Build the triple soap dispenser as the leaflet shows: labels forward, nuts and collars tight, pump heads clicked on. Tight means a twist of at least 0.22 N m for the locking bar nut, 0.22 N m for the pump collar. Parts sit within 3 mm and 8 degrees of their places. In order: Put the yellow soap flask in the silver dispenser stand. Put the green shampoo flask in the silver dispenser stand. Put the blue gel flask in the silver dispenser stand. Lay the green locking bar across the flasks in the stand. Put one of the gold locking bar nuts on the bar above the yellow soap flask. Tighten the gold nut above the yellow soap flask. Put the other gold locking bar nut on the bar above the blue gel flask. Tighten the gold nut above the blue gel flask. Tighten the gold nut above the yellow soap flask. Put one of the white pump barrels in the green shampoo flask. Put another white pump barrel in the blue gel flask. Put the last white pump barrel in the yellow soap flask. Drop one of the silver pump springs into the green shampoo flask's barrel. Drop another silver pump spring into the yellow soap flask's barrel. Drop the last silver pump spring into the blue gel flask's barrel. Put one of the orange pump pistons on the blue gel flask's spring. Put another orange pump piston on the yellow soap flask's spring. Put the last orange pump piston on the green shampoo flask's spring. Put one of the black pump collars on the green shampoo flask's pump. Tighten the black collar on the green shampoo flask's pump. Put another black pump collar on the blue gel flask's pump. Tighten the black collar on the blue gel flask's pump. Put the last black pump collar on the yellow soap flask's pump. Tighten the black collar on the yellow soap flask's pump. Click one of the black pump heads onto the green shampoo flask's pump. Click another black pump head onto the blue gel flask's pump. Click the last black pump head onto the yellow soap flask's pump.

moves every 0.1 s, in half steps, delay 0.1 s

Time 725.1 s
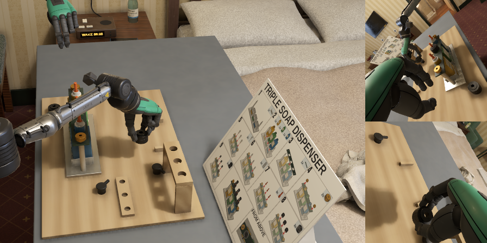C535 R479702528501600500557499582027t515524624i524565625m506567625r490543556l478542551e417650440 L418676602518596477465528589020t515471625i524436625m506436626r490460566l479461559e323656641

R437452492499436502500
R437452492501436503500
R437452492501436503500
R437454492499434502500e502498505
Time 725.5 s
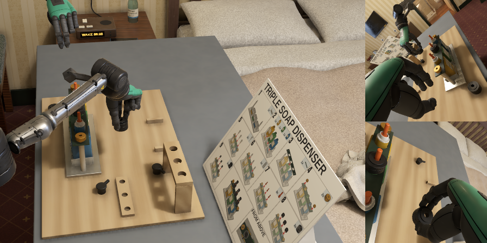C535 R466691526501600500514500599027t515524624i524565625m506567625r490543556l478542551e415651435 L418676602517596477465528589020t515471625i524436625m506436626r490460566l479461559e323656641

R437452492499434502500e504492513
R438452493499436502500e503490515
R438458493499438502500e507492522
R441464492498438504500e506492523
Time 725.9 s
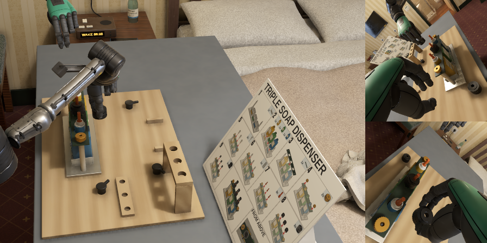C535 R453682524501600500467500595027t515524624i524565625m506567625r490543556l478542551e416650436 L418676602517596477465528589020t515471625i524436625m506436626r490460566l479461559e323656641

R449476494498446504500
R462488496499458502500
R474496498499472502500
R483502498499484502500
